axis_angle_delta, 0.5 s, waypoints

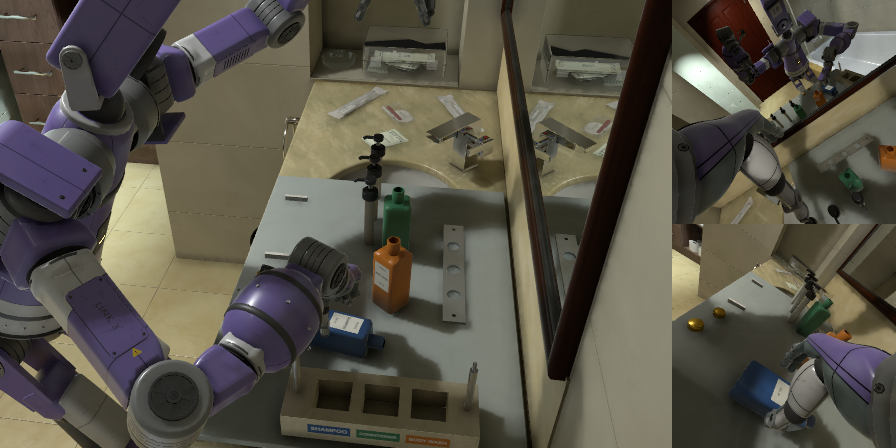R 437 0 86, 1 0 -100, 19 98 0, 70, tips 15 4 124, 23 89 125, 6 89 125, -10 40 66. L 492 343 486, 0 0 -100, -100 0 0, 96, tips 15 12 123, 21 -106 124, 4 -106 125, -13 -107 122. Base. Camera 570 -843 921, -12 79 -60, 99 15 0

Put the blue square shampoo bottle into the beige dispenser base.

right position: 2.2 -0.5 1.0; rotation: 0.19 0.98 0.00 19.4; gripper: 7.1; thumb: 0.0 0.0 0.0; ring: 0.0 0.0 0.0
left position: 0.0 0.0 0.0
